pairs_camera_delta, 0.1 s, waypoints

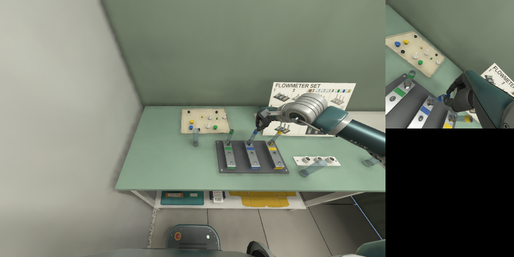R 300 -8 582, 1 64 76, -8 -76 64, 0, tips 15 37 125, 16 59 125, 7 44 67, -10 41 60, -21 40 54. Base. Camera 1477, 0 -64 -77

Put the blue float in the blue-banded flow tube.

position x=-1 y=+7 z=+9 rotation rx=+0.0 ry=+0.1 rz=+0.0 thumb thumb_x=+1 thumb_y=+7 thumb_z=-3 index index_x=+1 index_y=-7 index_z=-2 middle middle_x=+0 middle_y=+0 middle_z=+0 ring ring_x=+0 ring_y=+0 ring_z=+0 little little_x=+0 little_y=+0 little_z=+0 | base forward=+0 left=+0 turn_left=+0.0
